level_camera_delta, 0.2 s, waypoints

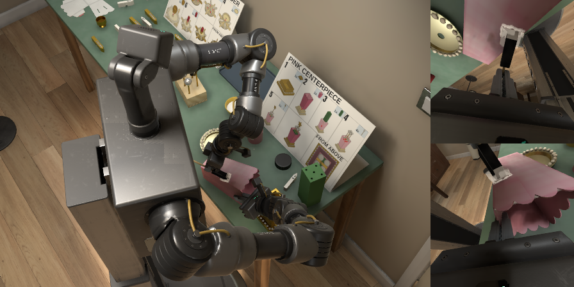R -10 1519 825, -63 56 54, 65 0 76, 2. L -107 1429 893, -38 92 4, -26 -7 -96, 3. Base. Camera 1565, -5 82 57, 100 6 0

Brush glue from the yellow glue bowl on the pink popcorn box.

R500500500500499499499 L545489462500500500497
